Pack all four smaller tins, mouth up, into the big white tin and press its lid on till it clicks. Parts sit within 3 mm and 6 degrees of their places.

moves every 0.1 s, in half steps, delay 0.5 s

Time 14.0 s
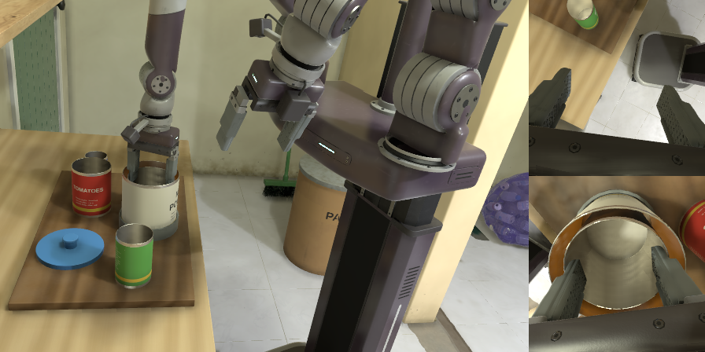C526 R459627478501600500401501515072e470501483 L507567410475593528587509548094e563464421

hold
hold
hold
R502480501
R500458500
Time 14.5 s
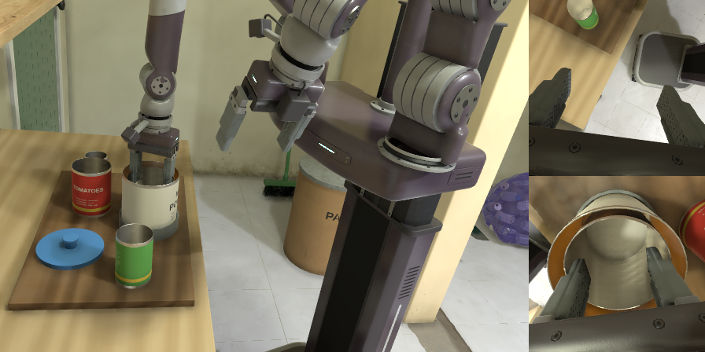C526 R459627478500600500401500515062e470501483 L507567410475593528587509548094e563464421

R494444504
R481442509502500501474
R454456514
R429476520
R412498523501500498500
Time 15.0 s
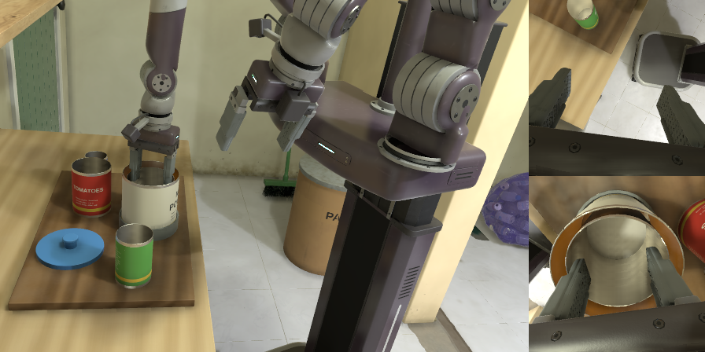C526 R458623477500600499401500515062e472497484 L507567410475593528587509548094e563464421

R406510527
R409520526
R416522525
R432518519
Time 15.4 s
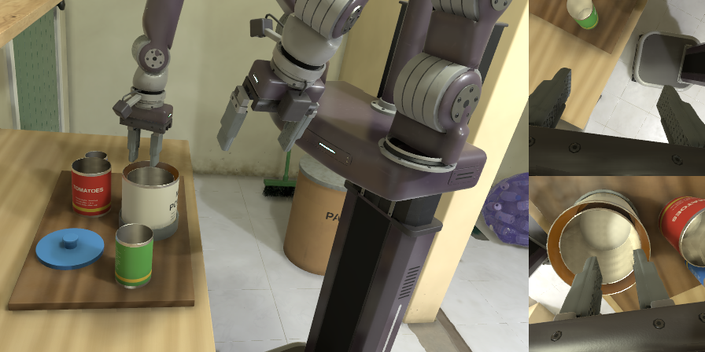C526 R450614480500600500401500515036e473492489 L508567410475593528587509548094e563464421

R452514513
R475508506
hold
hold
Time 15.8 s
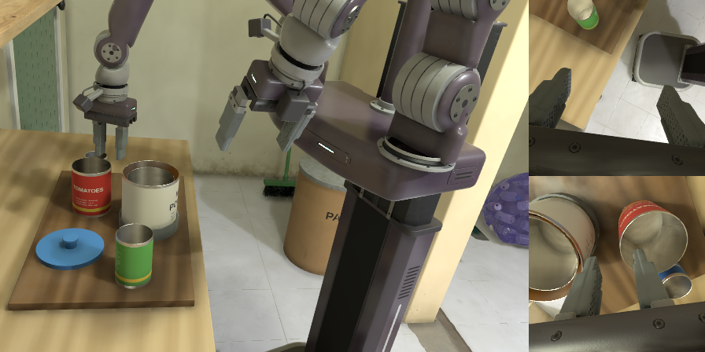C526 R430618485501600500401501515036e464501494 L507567410475593528587509548094e563464421

hold
R503514499
R504530497
R502538496
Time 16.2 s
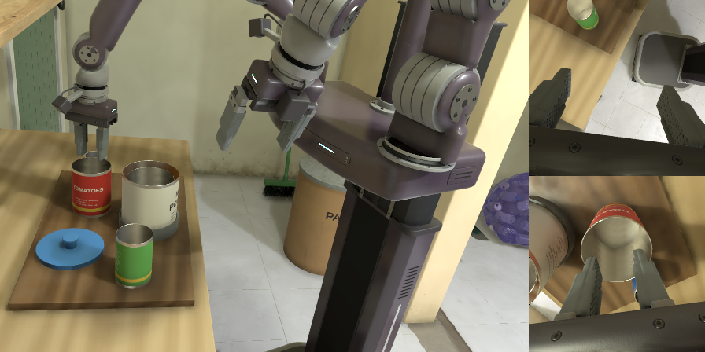C526 R423620487501600500401501515036e461505495 L507567410475593528587509548094e563464421

R503536499
R502524501
R504512502499500502521
hold
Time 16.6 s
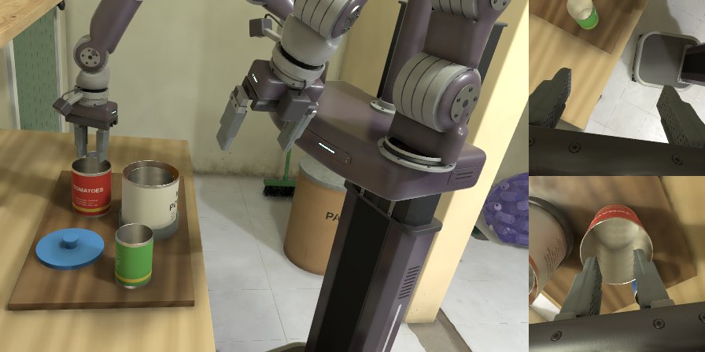C526 R423623486500600500401500515036e460507495 L507567410475593528587509548094e563464421

R503500499
hold
R503498499
R502494501
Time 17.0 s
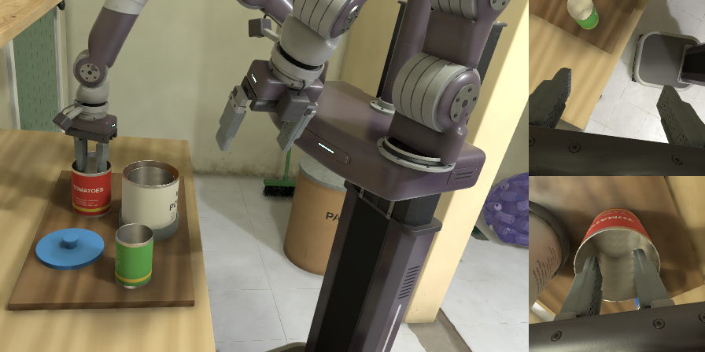C526 R423629486500600500401500515047e458512494 L507567410475593528587509548094e563464421

R502488501
R502466501
R503442499
R503418499
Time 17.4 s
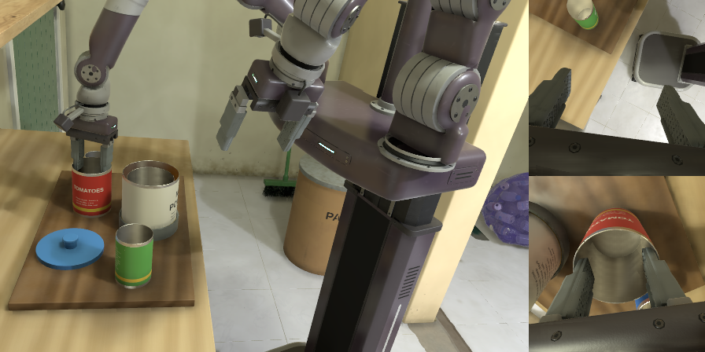C526 R424629486500600500401500515054e458512494 L507567410475593528587509548094e563464421

R507402499
R514394498
R522394495
R539406492
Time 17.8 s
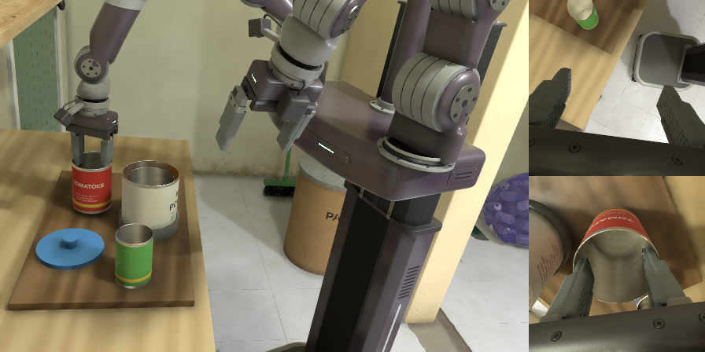C526 R423623486500600499401500515054e461507495 L507567410475593528587509548094e563464421

R557424487
R580452480501500498500
R597474477
R604490476
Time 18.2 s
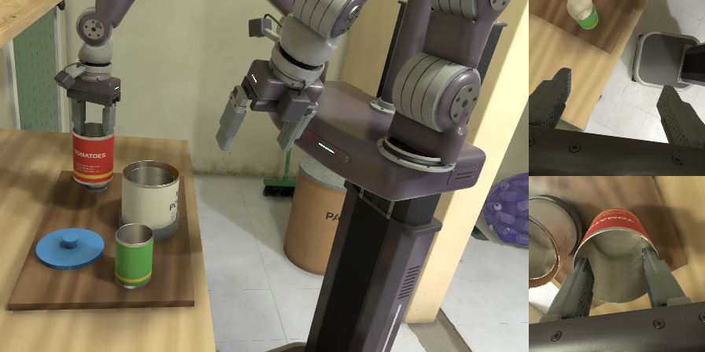C526 R426602485499600499401499515054e470491496 L507567410475593528587509548094e563464421

R600498476
R582502481
R559504488
R532502493
